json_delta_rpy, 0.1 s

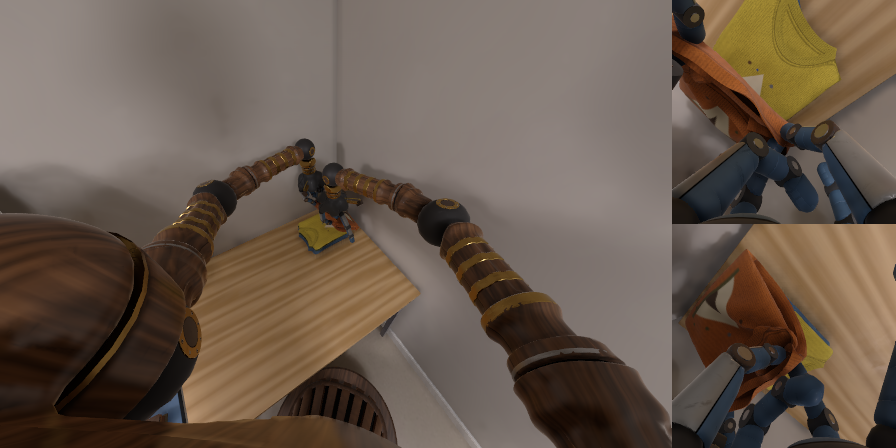R 745 248 175, 10 6 -99, -81 58 -5, 3, tips 0 -9 178, 140 0 161, 2 14 180, 26 0 113. L 829 364 175, -1 -10 -100, -81 58 -4, 1, tips 0 8 178, -26 0 114, -2 -13 180, -80 0 179. Base. Head 18 50. Camera 113 28 952, 61 20 -77, 31 -95 0

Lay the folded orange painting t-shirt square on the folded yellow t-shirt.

{"right": {"position": {"x": -3.3, "y": 2.7, "z": -4.9}, "rotation": {"roll": 0.2, "pitch": 0.3, "yaw": 0.0}, "grip": 0.00}, "left": {"position": {"x": -3.9, "y": 2.5, "z": -5.3}, "rotation": {"roll": 0.1, "pitch": 0.2, "yaw": 0.0}, "grip": 0.00}}
